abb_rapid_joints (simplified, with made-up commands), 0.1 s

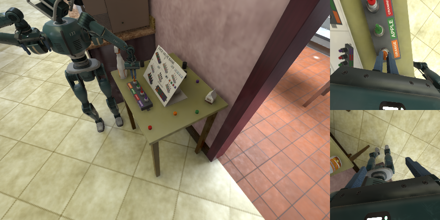R joints 133 43 -85 118 -45 103 -98, 279 -139 360, -1 0 -100, 0 -100 0, 110. L joints 128 -8 132 113 79 51 73, 416 411 107, 25 -6 -97, -27 -96 -1, 12. Torso joints 494. Base. Camera 1412 316 907, -59 21 -78, 33 94 1
T_ROB_R: MoveAbsJ [132.8,42.6,-85.4,117.8,-44.8,102.8,-98.0], v10, fine, tool0;
T_ROB_R: g_MoveTo 110.0;
T_ROB_L: MoveAbsJ [127.8,-7.8,132.0,112.9,78.6,50.6,73.0], v10, fine, tool0;
T_ROB_L: g_MoveTo 11.7;
Set_torso [493.7];
Set_base [0.0,0.0,0.0];

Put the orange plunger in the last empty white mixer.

T_ROB_L: MoveAbsJ [127.6,-7.8,132.1,112.7,78.8,50.5,73.0], v20, fine, tool0;
T_ROB_L: g_MoveTo 16.2;
